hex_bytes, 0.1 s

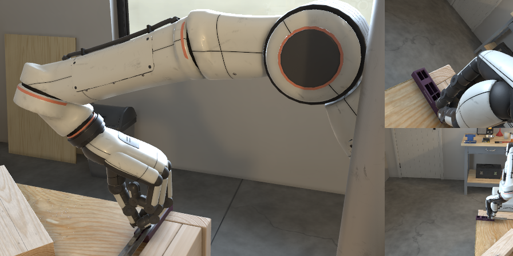R -97 435 670, 0 100 0, 99 0 15, 0, tips 22 57 176, 33 71 177, 9 69 175, -14 59 85, -31 57 77. Camera 475, 0 36 93, 100 0 0

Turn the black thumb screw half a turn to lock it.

7FC80479D800800800B5D80A7AA80480389E7FE8028998038017F58138017EB81C
